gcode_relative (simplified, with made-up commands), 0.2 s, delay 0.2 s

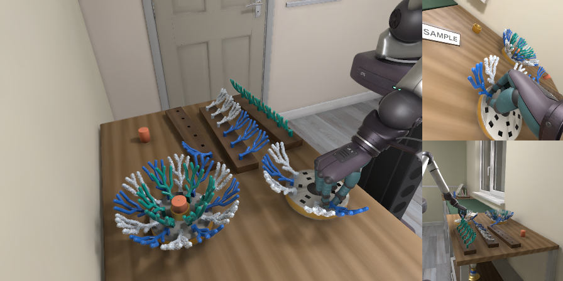R 445 223 41, 6 3 -100, 99 -14 6, 0, tips 16 35 123, 16 55 126, 6 45 63, -10 43 56, -22 42 51. Base. Camera 810 531 508, -25 -78 -57, -94 34 -6

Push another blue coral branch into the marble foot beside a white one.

G91 G1 X0.0 Y0.0 Z0.0 A0.0 B0.0 C0.0 S4.9
M100 (thumb) 0.0 -6.9 1.2
M100 (index) -0.7 7.3 1.5
